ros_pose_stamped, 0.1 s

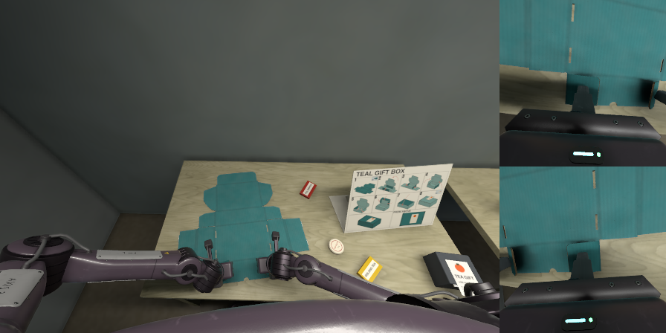R 311 -99 46, 26 11 -96, 1 -99 -11, 0. L 309 76 46, 26 -10 -96, 1 -99 11, 0. Base. Camera 131 -9 861, 64 -7 -77, -11 -99 0
right_pose: {position: {x: 0.3109, y: -0.0986, z: 0.0463}, orientation: {x: -0.990, y: 0.004, z: -0.131, w: 0.056}}
right_gripper: {position: 0.0000}
left_pose: {position: {x: 0.3092, y: 0.0765, z: 0.0461}, orientation: {x: 0.990, y: 0.011, z: 0.132, w: 0.054}}
left_gripper: {position: 0.0000}
base: {forward: 0.0000, left: 0.0000, turn_left: 0.000}

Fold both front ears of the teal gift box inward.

right_pose: {position: {x: 0.3106, y: -0.0854, z: 0.0231}, orientation: {x: -0.991, y: 0.000, z: -0.132, w: 0.030}}
right_gripper: {position: 0.0004}
left_pose: {position: {x: 0.3093, y: 0.0626, z: 0.0227}, orientation: {x: 0.991, y: 0.008, z: 0.130, w: 0.029}}
left_gripper: {position: 0.0001}
base: {forward: 0.0001, left: 0.0000, turn_left: 0.000}
